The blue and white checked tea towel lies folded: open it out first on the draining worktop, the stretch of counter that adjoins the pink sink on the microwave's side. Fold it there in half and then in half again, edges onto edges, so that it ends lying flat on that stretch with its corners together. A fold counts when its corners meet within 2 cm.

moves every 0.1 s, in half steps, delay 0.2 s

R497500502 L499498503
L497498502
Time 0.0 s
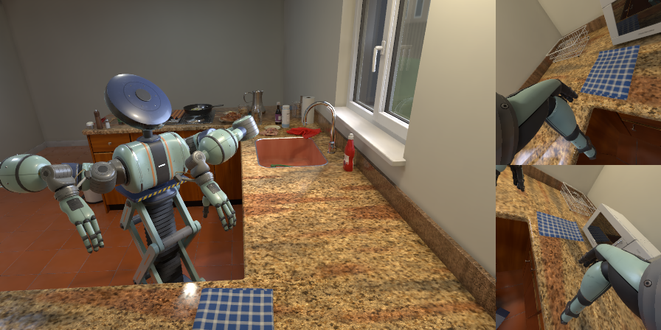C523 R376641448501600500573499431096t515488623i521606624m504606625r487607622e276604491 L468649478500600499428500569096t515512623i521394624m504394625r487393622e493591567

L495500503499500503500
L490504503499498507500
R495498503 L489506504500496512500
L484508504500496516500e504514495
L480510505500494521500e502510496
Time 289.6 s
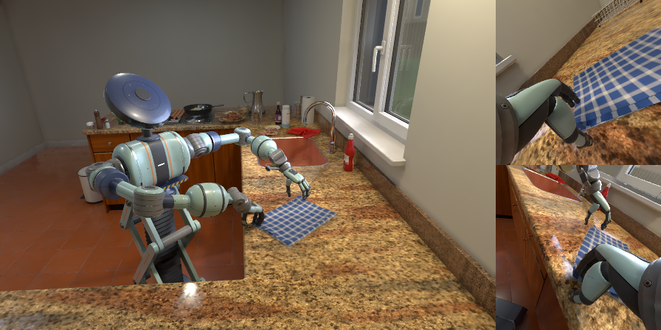C523 R498689534492599514575497566036t515521624i521573625m504573625r488573621e414622472 L555686584512599491423515563070t515496625i521411625m504411625r487410622e487635675

Rm499505502 L512498493
L506498494
L505498497
L504498495
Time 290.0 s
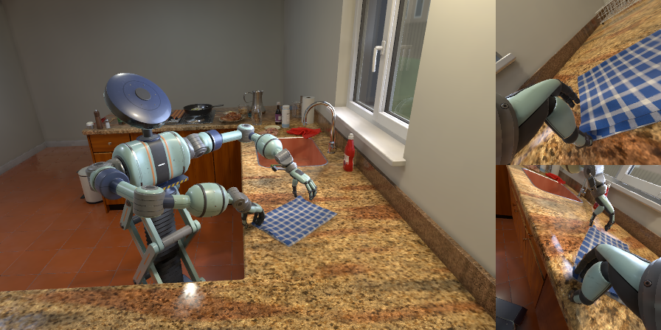C523 R498689534492599514575496566036t515521624i521573625m504572626r488573621e414622472 L563686582511599491423514562070t515496625i521411625m504411625r487410622e492629672

L504498495
Rm500505501 L504498495
L505498497
hold
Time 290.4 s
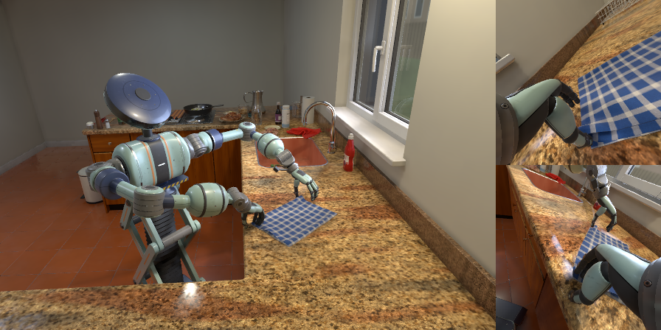C523 R498689534492599514575496566036t515521624i521573625m504572626r488573621e414622472 L565686580512599491423515562070t515496625i521411625m504411625r487410622e493627670

hold
hold
L498498504
Rm499504502
L500498504
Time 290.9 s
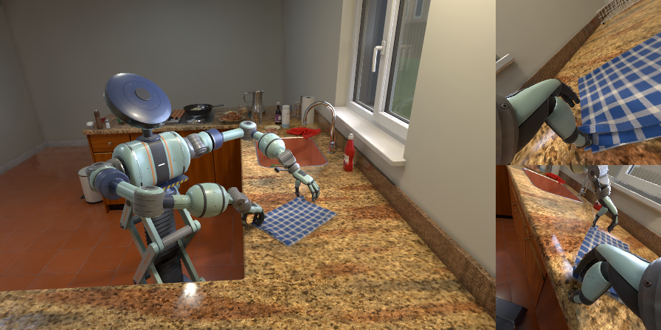C523 R498689534492599514575497566036t515521624i521573625m504573625r488573621e414622472 L566686579512599491422514561070t515496625i521411625m504411625r487410622e494625668

L503496505
L504496507
L506496506
hold
L500498504
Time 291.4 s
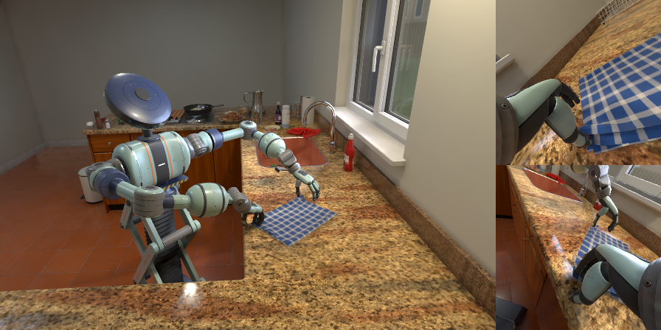C523 R498689534492599514575497566036t515521624i521573625m504573625r488573621e414622472 L567686580512599491423514562070t515496625i521411625m504411625r487410622e495625668

hold
hold
L497496515493500504500
L498494529484500509500
L501492534477498513500
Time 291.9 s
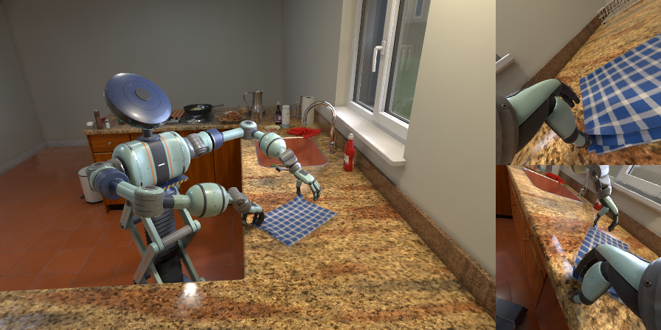C523 R498689534492599514575497566036t515521624i521573625m504573625r488573621e414622472 L567685580511599491422514561070t515496625i521411625m504411625r487410622e495625668

L506492531471496514500
L509494527468496513500
L508494523468498513500
Rm500504503 L508494518468500513500
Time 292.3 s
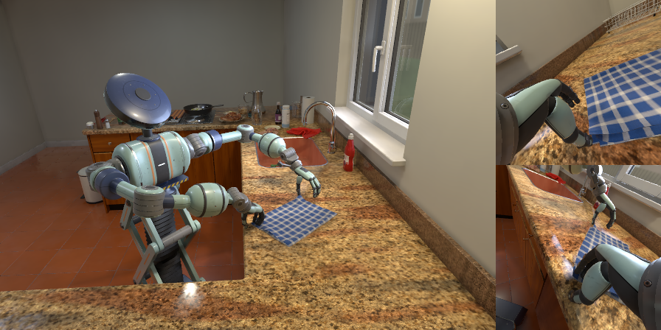C523 R498689534492599514575497566036t515521624i521573625m504572625r488573621e414622472 L567684584504598478421517559070t515496625i521411625m504411625r487410622e490632673

L509496516468500513500
L505496513472500511500
L500496509475500512500
Rm500505502 L498492513478500510500
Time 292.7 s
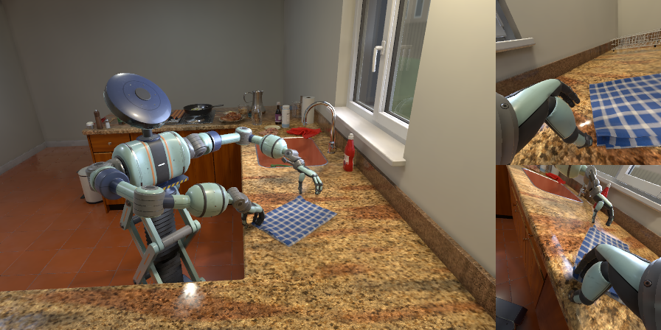C523 R498689534492599514575497566036t515521624i521573625m504572625r488573621e414622472 L570683587495589455418522553070t515496625i521411625m504411625r487410622e488635675

L497490518484500504500e508502491
L491496512489500504500e507522489
L487500501490502506500e512522484
Rm500505501 L486498496490504506500e514518480
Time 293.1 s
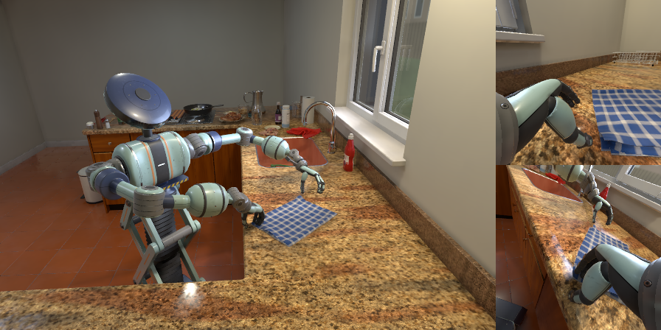C523 R498689534492599514575496566036t515521624i521573625m504572626r488573621e414622472 L573683589489579439417526549070t515496625i521411625m504411625r487410622e488637674

L489502501490502506500
L493500504487502505500
L493510504482506508500
Rm499504502 L496510498475510509500
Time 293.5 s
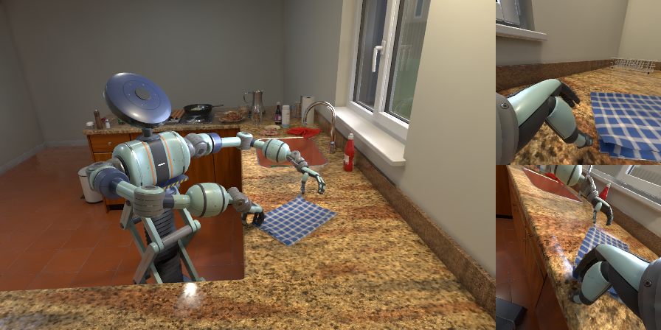C523 R498689534492599514575497566036t515521624i521573625m504573625r488573621e414622472 L574683588485573433416526548070t515496625i521411625m504411625r487410622e489642672

L496508493477512508500
L496506493483508507500
L495504499492504502500e512536465
hold
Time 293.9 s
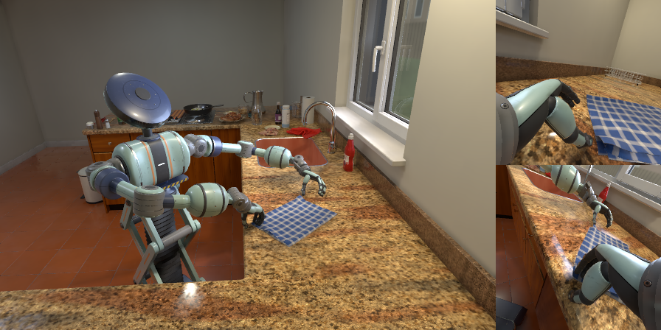C523 R498689534492599514575497566036t515521624i521573625m504573625r488573621e414622472 L574684587477562425417528549070t515496625i521411625m504411625r487410622e490654667

hold
hold
L481498511
L464496514e485508511
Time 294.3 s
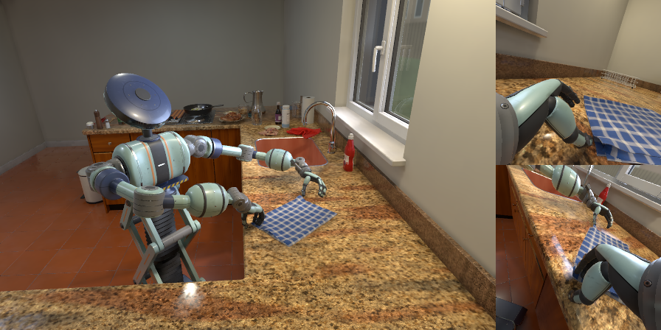C523 R498689534492599514575497566036t515521624i521573625m504572625r488573621e414622472 L574685586473558423419530550070t515496625i521411625m504411625r487410622e490657665

L457496506e482518508
L460498495
L471500486498500501500
L487500485
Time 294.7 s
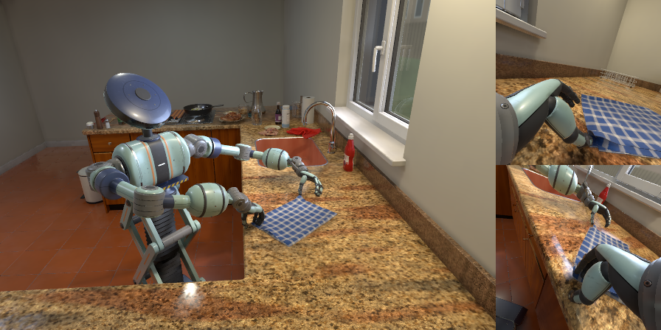C523 R498689534492599514575497566036t515521624i521573625m504573625r488573621e414622472 L569684587474558423418529550070t515496625i521411625m504411625r487410622e486658669

L494500485
L498500488
L500500491
L501500493
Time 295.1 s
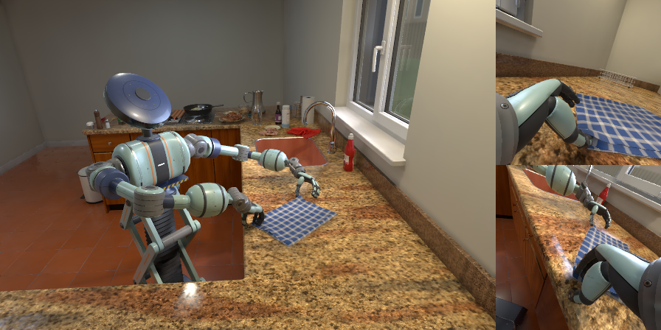C523 R498689534492599514575497566036t515521624i521573625m504572625r488573621e414622472 L566684583473557423418529550070t515496625i521411625m504411625r487410622e484659670

L500502496
L499504498
L498504501
hold
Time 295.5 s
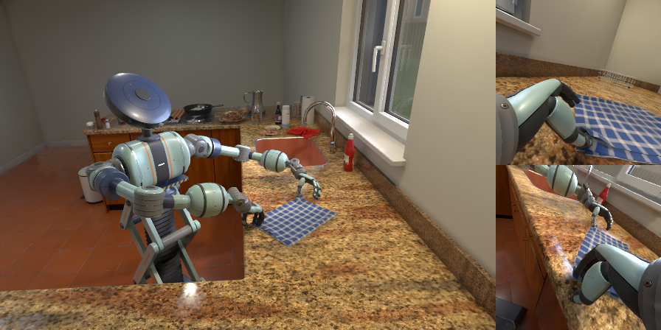C523 R498689534492599514575497566036t515521624i521573625m504572625r488573621e414622472 L566685581473557423418529550070t515496625i521411625m504411625r487410622e486660668

hold
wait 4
L495502503
hold
hold
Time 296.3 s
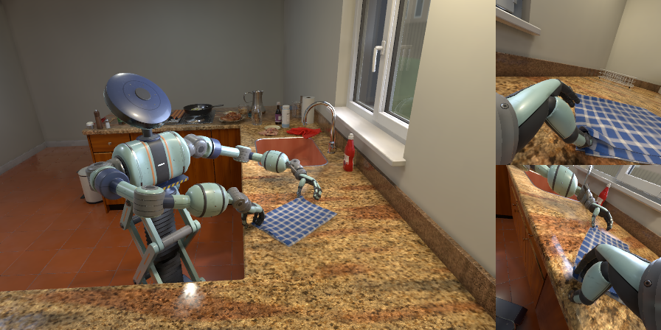C523 R498689534492599514575497566036t515521624i521573625m504572625r488573621e414622472 L567685581473557423418529550070t515496625i521411625m504411625r487410622e486660668

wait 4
L498500504
L498502504
hold
hold
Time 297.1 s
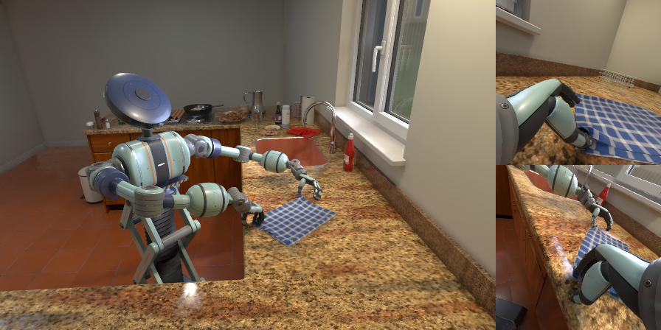C523 R498689534492599514575497566036t515521624i521573625m504572625r488573621e414622472 L567686581473557423418529550070t515496625i521411625m504411625r487410622e486660667

hold
Lt499499500
L495500503
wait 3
Lt499499499
hold
hold
Rm500504502 Lt499500500
L496502505t499501500
hold
L496502505
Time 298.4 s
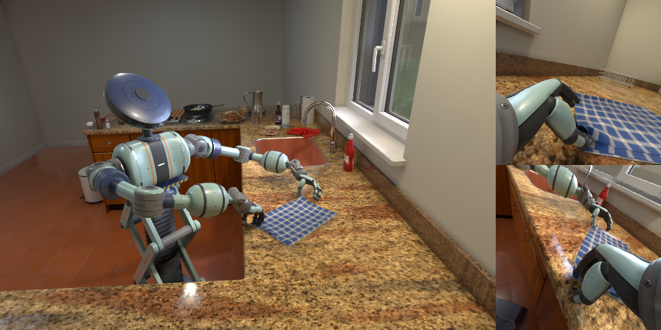C523 R498689534492599514575497566036t515521624i521573625m504572625r488573621e414622472 L567686581473557423418529550069t515495624i521411625m504411625r487410622e486660667

L495502507
L493500511
L493500511t498501501
L492500509
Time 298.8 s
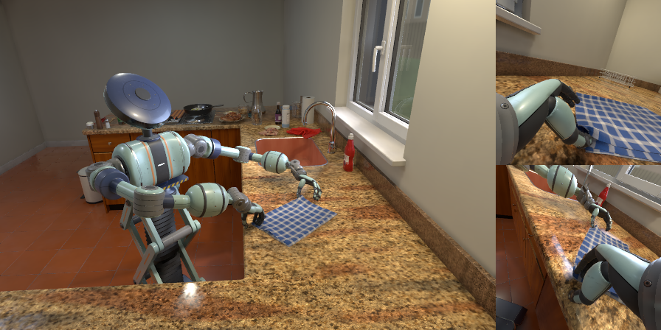C523 R498689534492599514575497566036t515521624i521573625m504573625r488573621e414622472 L567686581473557423418529550069t516495624i521411625m504411625r487410622e486661667

L492500509
L493500511
L493502511t498502500
L493500508
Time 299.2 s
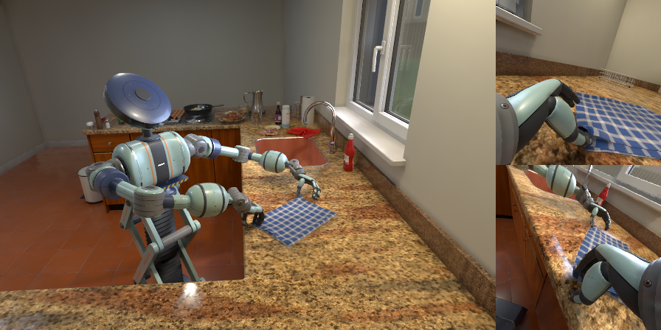C523 R498689534492599514575497566036t515521624i521573625m504573625r488573621e414622472 L566686583473557423418529550069t516495625i521411625m504411625r487410622e485660668

L494500506t497503499
hold
hold
Rm499504502
L496498505t497502499
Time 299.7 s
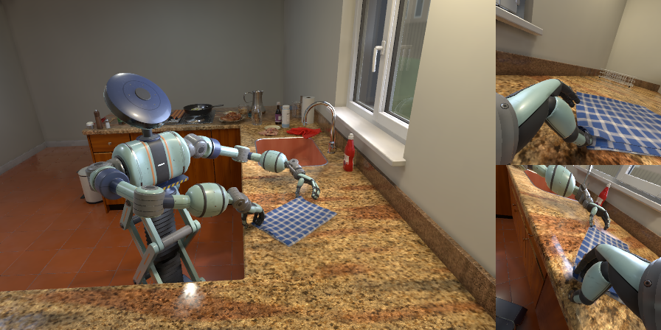C523 R498689534492599514575497566036t515521624i521573625m504573625r488573621e414622472 L565686584473557423418529550069t516495625i521411625m504411625r487410622e484661669

L497494506
L500494512t497502499
L499494519t498501500
L504494523t501499500
L513496523t502498501
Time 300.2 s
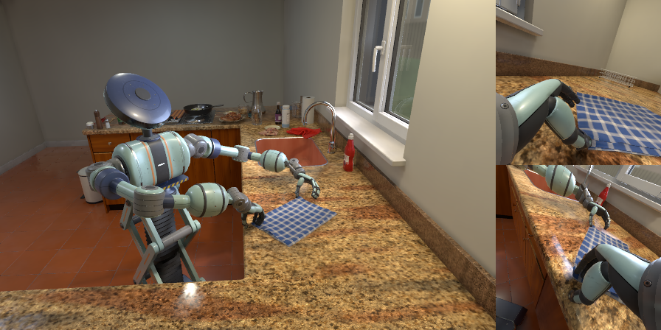C523 R498689534492599514575497566036t515521624i521573625m504572625r488573621e414622472 L566686584473557423418529550071t514497624i521411625m504411625r487410622e484660669

L521498516
L524500509
L518500503
hold
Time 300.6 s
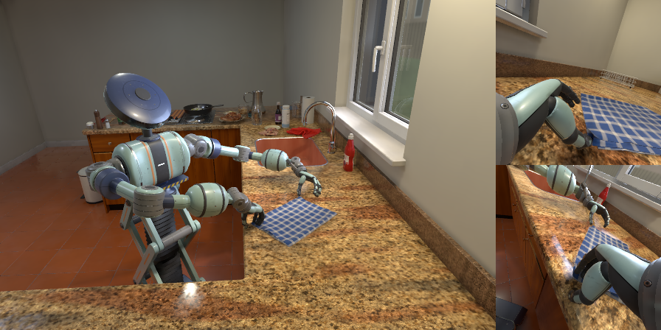C523 R498689534492599514575497566036t515521624i521573625m504572625r488573621e414622472 L568685588473557422418529550070t514496624i521411625m504411625r487410622e485660668

hold
Rm500504502
hold
L495492499
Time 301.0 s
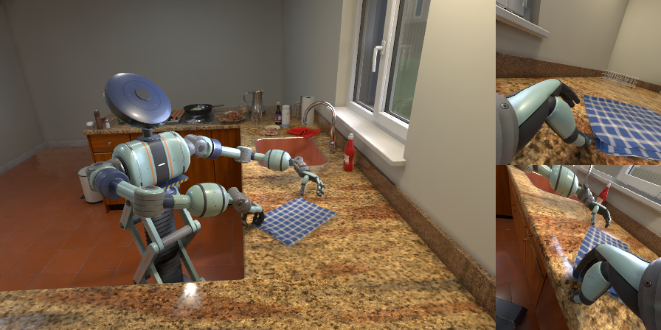C523 R498689534492599514575497566036t515521624i521573625m504572625r488573621e414622472 L572685589473557423419529550069t514495625i521411625m504411625r487410622e488660665

L492476491
L487474477
L481488463
L480504465e512504484
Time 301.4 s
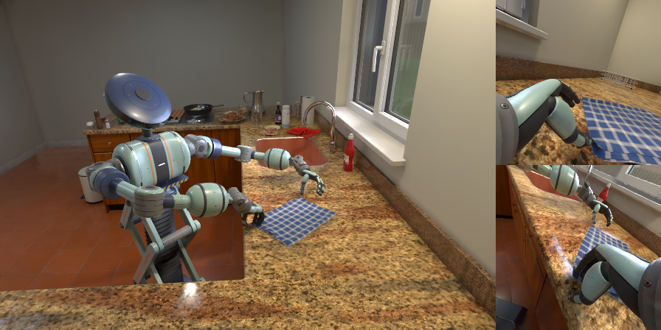C523 R498689534492599514575497566036t515521624i521573625m504572625r488573621e414622472 L572682587473557423418529550069t514495625i521411625m504411625r487410622e488659666

L485512486
L490518503
L493516508
L493514508
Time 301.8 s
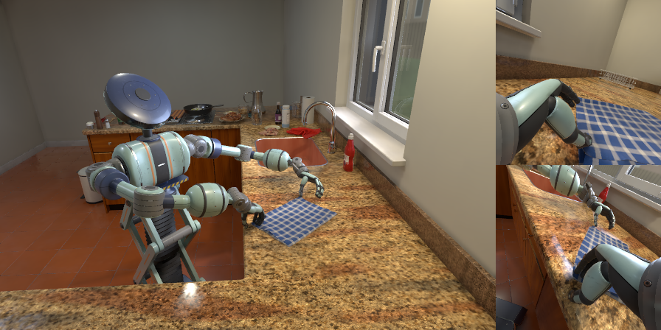C523 R498689534492599514575496566036t515521624i521573625m504572625r488573621e414622472 L569683581473558423418529550069t515495625i521411625m504411625r487410622e488658667

L494510506
L494508506
L494504506
L494502506t500501500
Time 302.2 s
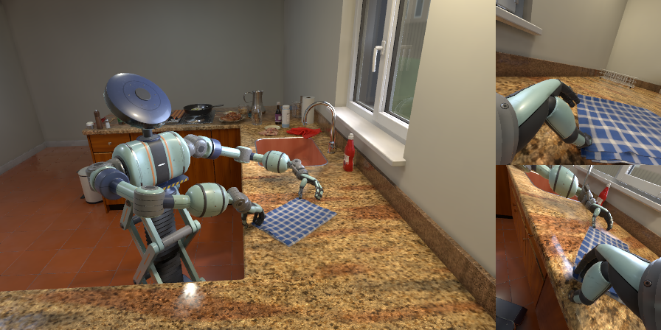C523 R498689534492599514575497566036t515521624i521573625m504572625r488573621e414622472 L569686581473557422418529550069t515495625i521411625m504411625r487410622e487660666

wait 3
Lt499502499
L495498503t498503499
Rm499505502 L495494503
L497486506
L499476514t499501500
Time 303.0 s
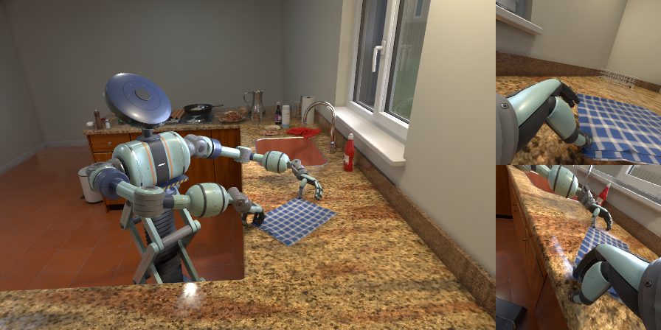C523 R498689534492599514575497566036t515521624i521573625m504572625r488573621e414622472 L568686582473557423418529550069t516495624i521411625m504411625r487410622e487661666

L506478527t500499500
L517492541t501499501
L518502540
L507502521
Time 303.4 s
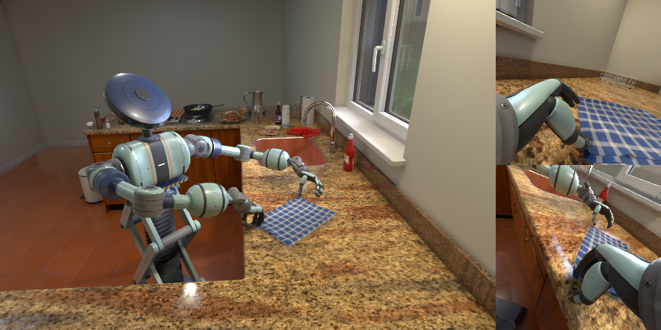C523 R498689534492599514575497566036t515521624i521573625m504572625r488573621e414622472 L569683583473558423419529550071t514497624i521411625m504411625r487410622e487659667

hold
hold
hold
hold
Rm500504501
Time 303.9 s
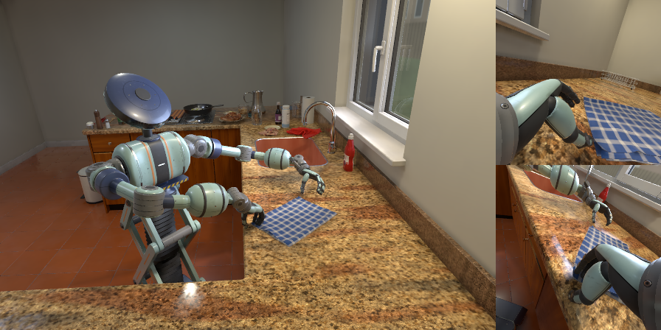C523 R498689534492599514575497566036t515521624i521573625m504573625r488573621e414622472 L573682589473557423419530550070t515496625i521411625m504411625r487410622e488659666

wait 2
R497484502t500496500i500503500m500509502r500504500 L495480512506498499500t500504500i500496500m500495500r500495500
R495458503t500497500i500502500m500508502r500503500 L496456521512496498500t500502500i500497500m500497500r500497500
R491440500499502498500t500494500i500505500m500507500r500505500 L486440524519494494500t500505500i500494500m500494500r500495500e503452521
R486434496499506498500t500493500i500507500m500503499r500507500 L472436520526494490500t500507500i500493500m500493500r500493500e496454525
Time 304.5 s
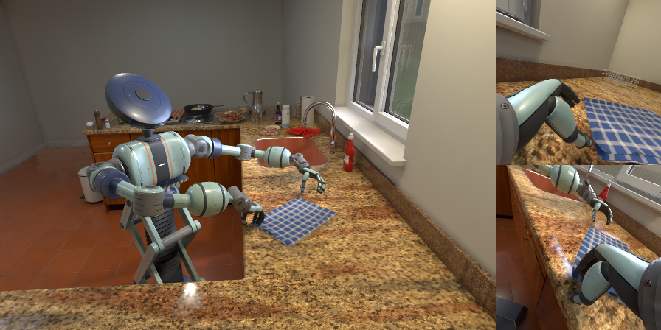C523 R498686534492599514575497566041t515520624i521574625m504578626r488574621e414621472 L573680590474560424418528550074t515498625i521409625m504409625r487408622e488657667

R478438490498508497500t500490500i500510500m500505499r500510500 L460440514528496489500e491468521
R472444484498510497500t500489500i500511500m500507499r500511500 L455446510526498490500e492482514
R470444480497514495500t500488500i500511500m500509499r500511500e469434490 L455446510526498490500i500499500e494482510
R467442478495516496500t500488500i500511500m500510500r500511500e466398508 L451444512531496489500
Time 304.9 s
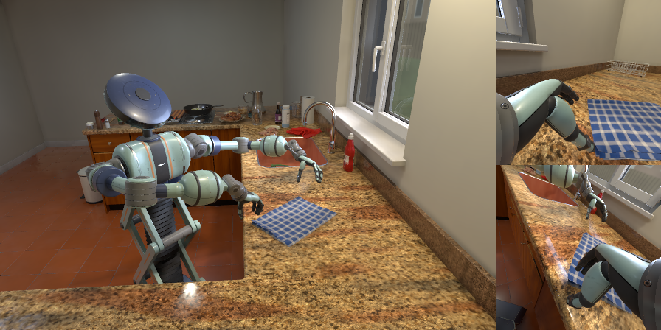C523 R495673532494599513578496563057t515511624i521583625m504584626r488583622e410612470 L569668595482576437418524552089t515505625i521401625m504402625r487401622e484649675

R467440478495514496500t500488500i500511500m500511500r500511500e463402516 L448444514529496490500
R470448483498514497500r500508500e468432513 L454452512525498491500
R479464487498508497500e481466506 L470468508517500493500
R492484493499504498500e498500497 L488486502508500498500
